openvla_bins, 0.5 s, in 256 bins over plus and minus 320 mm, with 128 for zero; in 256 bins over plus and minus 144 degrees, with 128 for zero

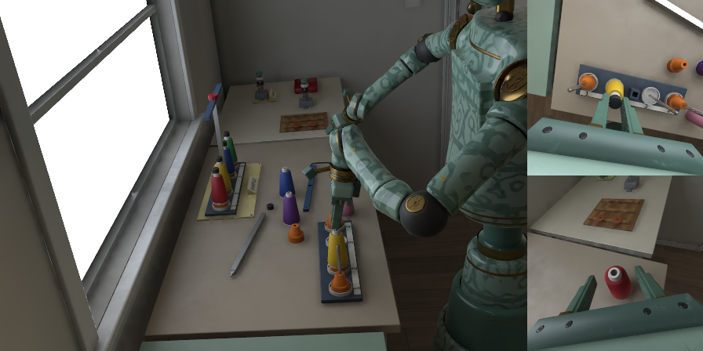R 272 -174 2187, -27 29 92, 89 -29 36, 68. L 178 112 1461, -8 90 44, 6 -43 90, 21. Base. Camera 936, -11 -89 -45

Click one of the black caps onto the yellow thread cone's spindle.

128 130 129 128 128 128 157 128 131 129 128 128 128 29 128 128 128
